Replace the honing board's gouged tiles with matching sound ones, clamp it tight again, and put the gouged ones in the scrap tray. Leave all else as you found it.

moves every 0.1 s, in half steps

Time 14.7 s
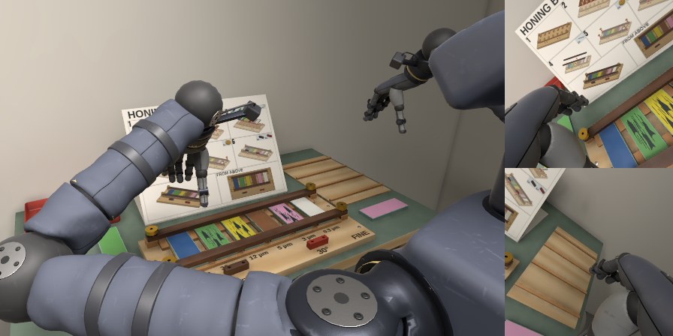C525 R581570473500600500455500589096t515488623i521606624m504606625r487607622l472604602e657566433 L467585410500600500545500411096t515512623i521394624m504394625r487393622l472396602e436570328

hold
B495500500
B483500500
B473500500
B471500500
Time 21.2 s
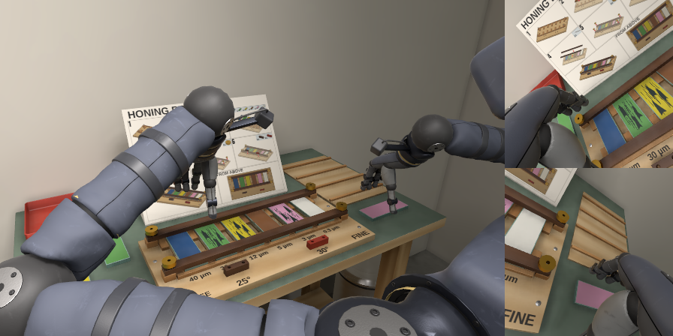C525 R573606441500600500474500596096t515488623i521606624m504606625r487607622l472604602e659575425 L472585400500600500545500411096t515512623i521394624m504394625r487393622l472396602e441570318

hold
R498500501500502500500t500501500i500499500m500499500r500499500 L502502499500502500500t500499500i500501500m500501500r500501500
R491502502500510500500t500509501i500491501m500491500r500491500l500493504 L498514494500510500500t500491501i500509501m500509500r500509500l500507504
R483502504500518500500t500511501i500487501m500488500r500488500l500491505 L494528487500518500500t500489501i500513501m500512500r500512500l500509505
R471504506500530500500t500515501i500486501m500488500r500488500l501491504 L488548476500532500500t500485501i500514501m500512500r500512500l500509504
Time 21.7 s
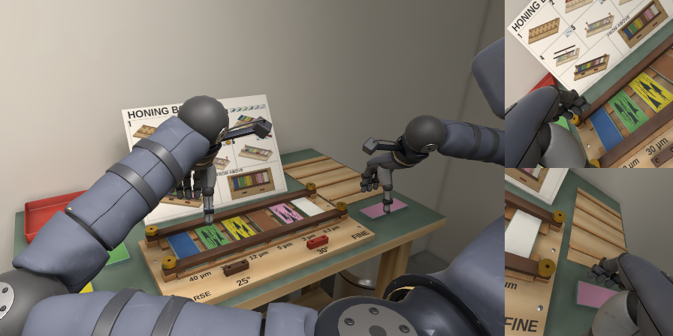C525 R571607441500600500483500599083t515497624i521595625m504597625r488597622l472597606e655575427 L472589398500600500536500407083t515503624i521405625m504403625r488403622l472403606e440572314

R462508508500540500500t500513500i500488500m500488500r500488500l501490504e428484529 L486564470500544500500t500487500i500512500m500512500r500512500l501510504
R457510510502546499500t500513500i500488500m500488500r500488500l500491503e417468525 L484576466500550500500t500487500i500512500m500512500r500512500l501508503
R457508510502548499500t500513500i500489500m500488500r500488500l500487502e417456520 L483578464502550499500t500487500i500511500m500512500r500512500l500513502
R465510508500540500500t500512500i500489500m500488500r500488500l500487500e432466513 L487566472502540499500t500488500i500511500m500512500r500512500l500513501
R477514507500528500500t500505500i500498500m500499500r500494500l500494500e455472506 L492552481500528500500t500495500i500502500m500501500r500506500l500507499
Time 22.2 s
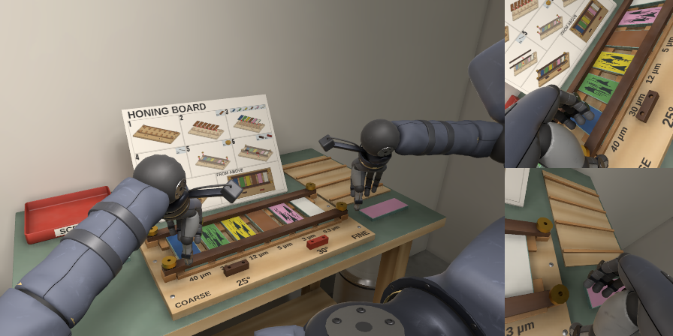C525 R560610444500600500523500597046t515517624i521577626m504579625r488579622l473579609e635568433 L468608390500600500496500400046t515483624i521423626m504421625r488421622l473421610e439579294

R491520505500514500500t501520496i500490498m500495499r500494500l500496500e479484502 L498538491500514500500t501480496i500510498m500505499r500506500l500504499
R498522504t500502500i500498500m500496500r500497500e494492500 L500528497500504500500t500498500i500502500m500504500
R500514500t501514497i500489498m500493499 L500514500t501486497i500511498m500507499
Rt499492502i500502501m500498501 Lt499508502i500498501m500502501
Rm500499500
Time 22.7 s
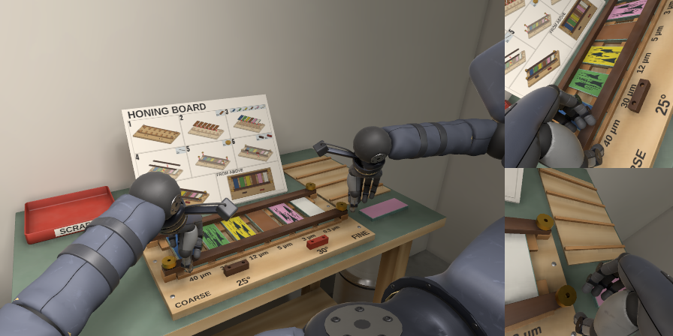C525 R559613444500600500526500597032t515525624i521571625m504574625r488575622l473577610e632565433 L468613389500600500492500400032t515475624i521429625m504426625r488425622l472423609e439580291

hold
R497502497 L499500496
R478506480e472480500 L481502477
R453506466e446464501 L459504461
R434502480e429454497 L437504472
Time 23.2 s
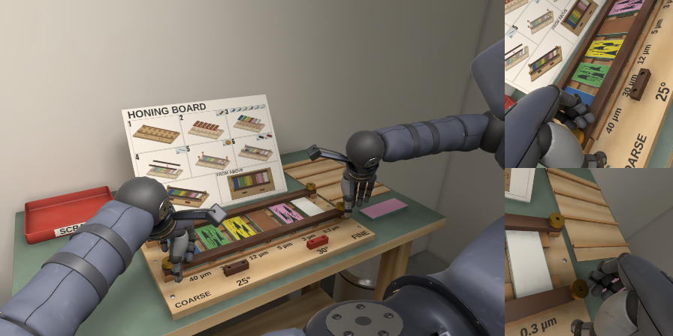C525 R554614440501600500527500596044t515519625i519583626m504574625r488575622l473577610e627562433 L463613385499600501491501400041t515481625i521426626m504424626r489418622l472423609e440579285

R423502508e425454492 L420506494497500500500
R430502535i502487499e447472493 L423510523m499505499r499508499
R447500549m502491499 L440512540m498511498r500503500
R493498553i500499500 L482512550m499504499r500501500
R541498546m500499500 L532498554m500501500r500499500
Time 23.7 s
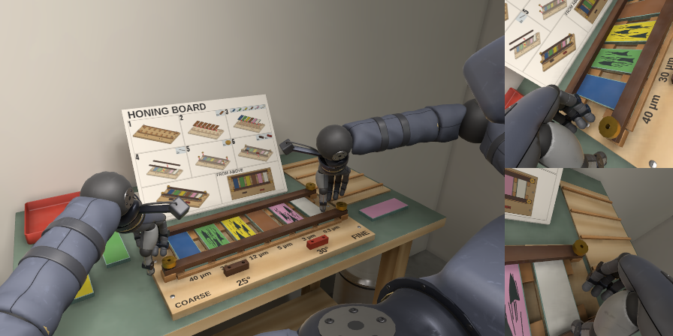C525 R542614450501600500526500597039t515519625i521573625m504574625r487575622l473577610e616556432 L450615392501600500491500400040t515481625i521425626m504427625r488426622l472423609e440580290

R578500521m500501500 L572492536m500499501
R582500491501500502500 L583494506501500502500m500499500
R560498460e556494495 L572498474t510492500
R543500443t490502500e527490495 L549498453t509487500
R506500445t489507499 L511498444t502496500
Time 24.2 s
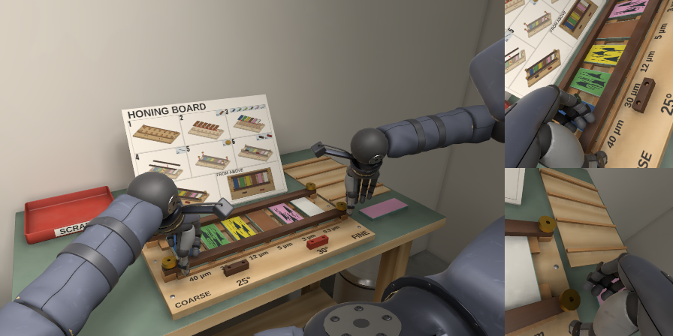C525 R558614446500600501526499596042t517517625i521574626m504575625r488575622l473577610e631556432 L466614391500600500491500400040t516481625i521425626m504426625r487425621l472423609e439581292

R461500454t497503499 L469498448t499500500
R428500480t499501500 L433502470
R418500509 L417506494
R427502535t501499500i502489499 L421510522r499506500
R449502548i501493499m502491499e470502499 L441512539m498509500
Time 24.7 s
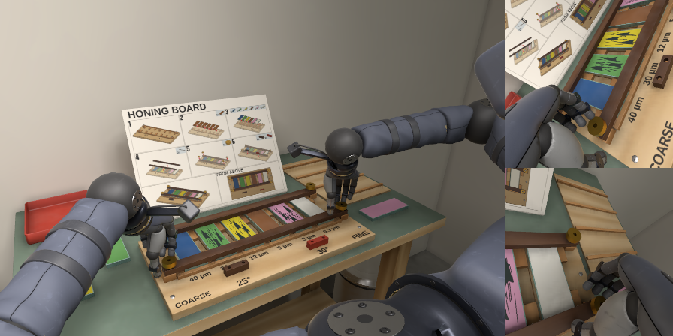C525 R544614446501600500527500596041t515519625i521574625m504576625r487577622l473577610e617556432 L452613388500600501490501400042t515481625i522423626m504425625r487425622l472423609e440579285

R493500553i500499500e510496499 L482510550497496500500i499505500m500503500
R541498546m500499500 L531500552i500502500r500499500e494506558
R576498522 L571494535500500503500m500499500r500499500
R582500491 L582494507m500499500
R560500460 L573498475t509493500
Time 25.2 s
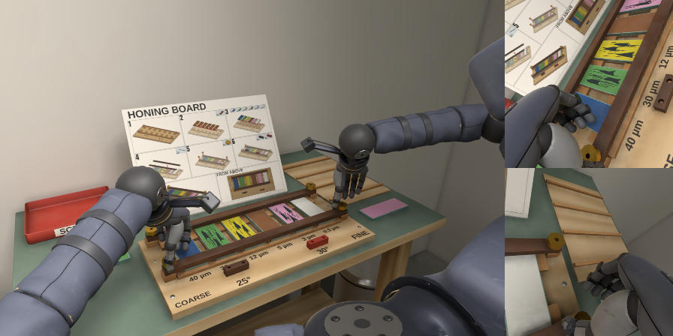C525 R554614450499600500526500597044t528515625i521574625m504574625r488575622l473577610e627556432 L462614395500600500491500400045t512486625i521426626m504426625r487425622l472423609e439581295

R543502443t491502500 L549498453t509488500
R506500445t488506499 L511498444500500500500t502496500
R461500454t497502500 L469500448t500499500
R428500480e425490501 L433502470t499501500
R418500509t501500500 L417504494
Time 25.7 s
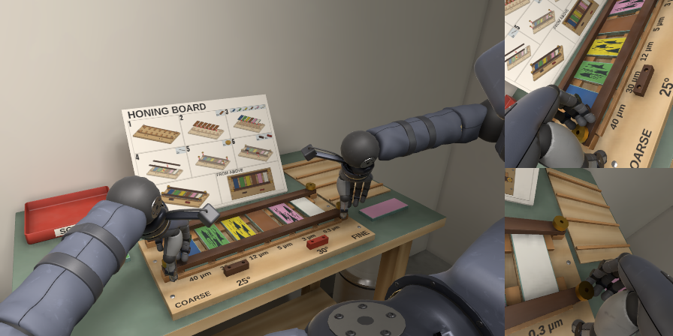C525 R551614442501600501528499596046t514519624i520583626m503579626r488575622l473577610e623555432 L460613385499600501489501401043t516480625i521426626m506418626r488422622l472423609e440578284

R429502534i502489499 L420510520r500507499
R449502548i501493499 L440512540m498510499r500503500
R491500552i500499500m501496499 L483508551i498506499m500504499r500501500
R540498547 L532498551m500501500r500499500
R577498524m499500500 L571494535
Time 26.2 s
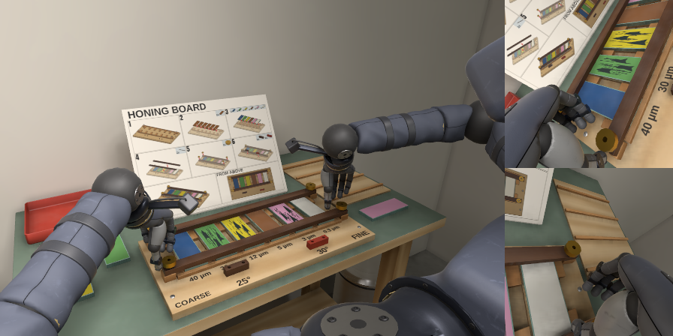C525 R548614453501600500526500597039t515520624i521574625m504574625r488575622l473577610e620556432 L454614395500600500491500400042t512483625i521426625m504426625r487426621l472423609e439581293

R582500491i500501500m500501500e576494497 L582496507i500499500m500499500e499496517
R560500460 L572498476
R543502443t491501500 L547498453t507488500
R508500444t489506500 L511498444t502497500
R461498454t496502500 L470498449t500499500
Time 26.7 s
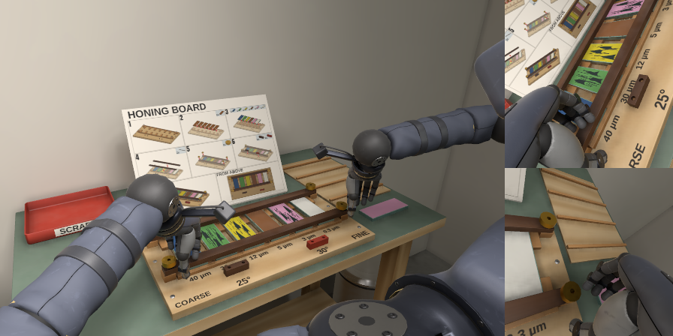C525 R557614442500600501526500596040t516519624i521574625m504575625r488575622l473577610e630556432 L466614387499600500491500400039t516480625i521426625m504426625r488425621l472423609e440579289

R428500480t497501500 L435502469t499501500
R418502509t499500500e426496499 L415504493
R429502534i501489499e443500498 L420510520r499506500
R449500548i500493500m501491499e470504499 L440510540m498511499
R493500550i500499500e511502501 L484504550i499507500r500501500
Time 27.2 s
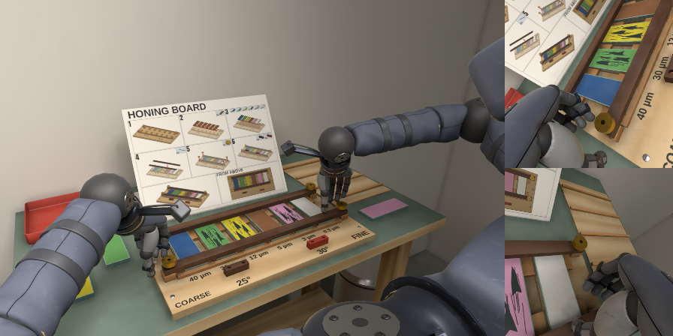C525 R542614448501600500526500597039t514519624i521573625m504574625r487575622l473577610e616556432 L450614390500600500491500400040t515480625i521425625m504426625r487426621l472423609e440579287

R541500546m500499500 L534498553i500502500m500501500
R577498524 L569496536r500499500
R582500491 L579496507
R560500460 L573498475t509492500m500499500
R547502447t490501500 L553498458t508488500
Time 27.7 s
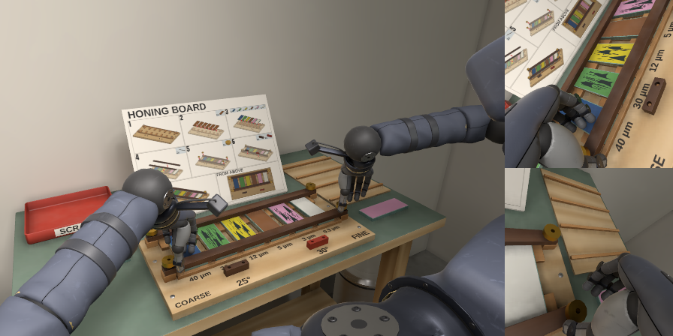C525 R557614447500600501526499597043t519516625i521574625m504574625r488575622l473577610e630556432 L465614392500600500491500400041t515482625i521426625m504426625r487425621l472423609e439581295

R530500464t488506499e515490496 L530498467t502497500
Rt497502499e500490497
Rt499501500 L496502498t499501500
R493502501 L494502500
R495500497 L498500494
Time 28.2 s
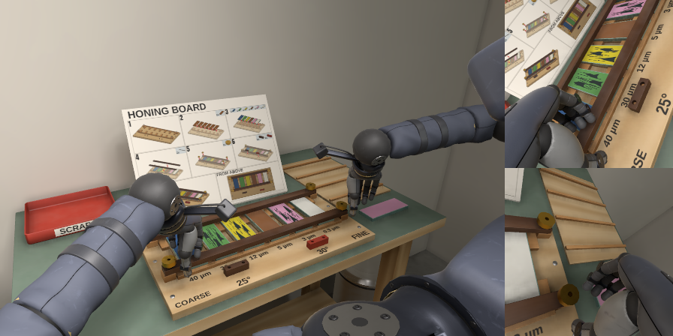C525 R559614444500600500526500597039t515520624i521574625m504574625r488575622l473577610e632555431 L467614390500600500491500400039t516480625i521426625m504426625r487425621l472423609e439581291

R479498478 L482498476
R455498468 L461498460
R432500481 L436500470
R423500508 L420504494r499506500
R430500532i501488500 L420506520r499511499
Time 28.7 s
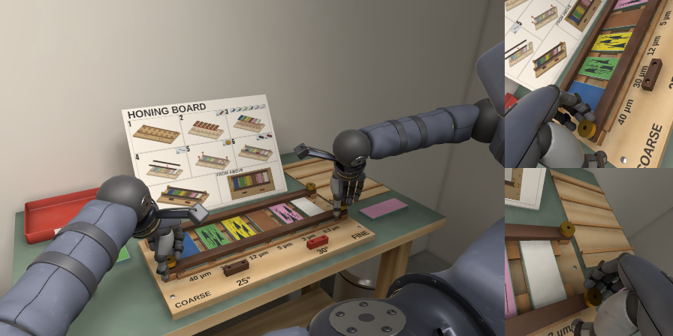C525 R547614443501600500527500596044t515520624i521576625m503581626r487577622l473577610e619555432 L456613387500600500489500401045t516480625i523421626m504419626r487424622l472423609e440579284

R449500548m502491499 L440506540m499511498e492504540
R494498552i500499500e510496499 L484504550i498507499r500501500
R544500546m500499500 L534498553i499502500m500501500r500499500
R576498522i500502500 L571496535m500499500
R582500491m499501500 L582496507i500499500
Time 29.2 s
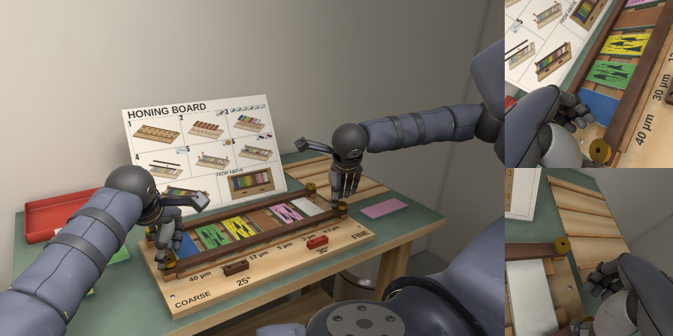C525 R552614452500600500526500597040t522518625i521574626m504574625r488575622l473577610e624556432 L458614396499600499491499400050t506491624i520426626m504426625r487426621l472423609e439580295

R560498460 L572498476
R543500443t490501500m500501500 L547498453t507488500
R506500445t488506499 L509498443t502497500
R461500454t497502500e450492503 L469498448t500499500
R426500481e425488501 L435502469t499501500
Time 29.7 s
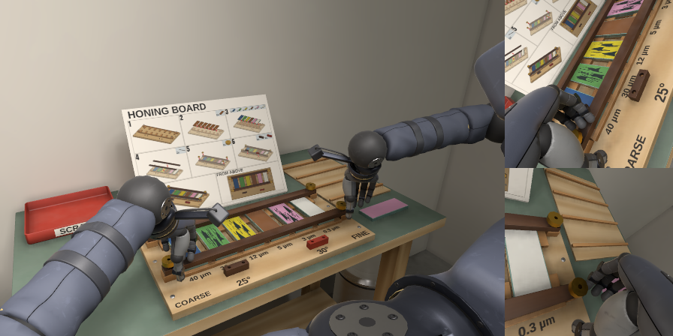C525 R555614440501600501527499596043t514520624i519581626m504575625r488575622l473577610e627555432 L463613385499600501490501400039t516480625i521425625m504425625r488419622l472423609e440578285

R417500510t501500500 L417506494
R429500534i502489499 L421510522r500507500
R450500550i501493499m502491499 L440510540m498511499r500502500
R493498553i500498500 L483504548i499506500m500504500
R541498546i500501500m500499500 L532498551m500501500r500499500
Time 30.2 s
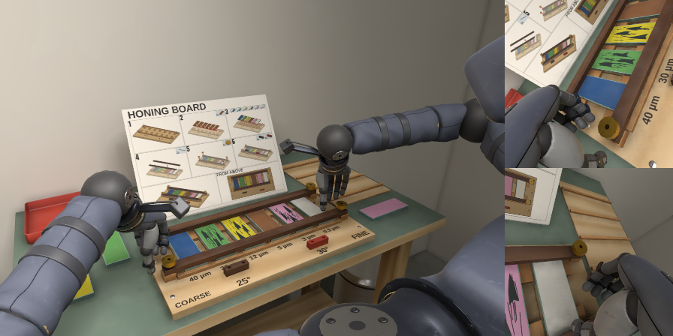C525 R544614451501600500526500597039t515520624i521573625m504574626r487575622l473577610e616556432 L451614393500600500491500400039t515481625i521426625m504427625r487426621l472423609e440580290

R576500522 L569496536m500499500
R582500491i500501500e576494497 L580496508
R560498460 L573498475t508492500
R543502443t490501500 L549498453t508488500
R508500444t488506499 L511498444t502497500
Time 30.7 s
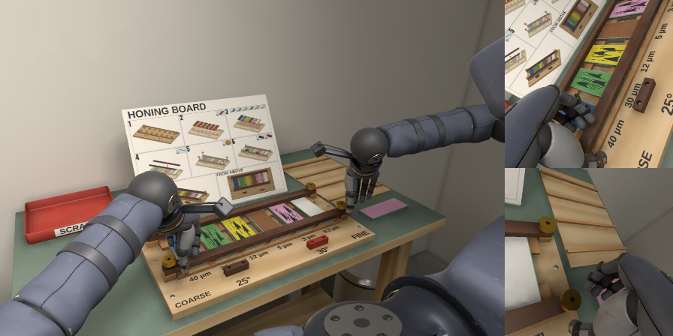C525 R559614444500600500526500596041t517518625i521574625m504574626r488575622l473577610e631555432 L467614389499600500491500400039t516480624i521426626m504426625r487425621l472423609e439580292

R461498454t496502500 L470498449
R428500480t498501500 L433502470t499501500
R418502509e426496499 L415504493
R429502534t501500500i502489500e443500498 L420508520r499508500
R449500548i501493499m502492498e470502499 L440508540m499511499
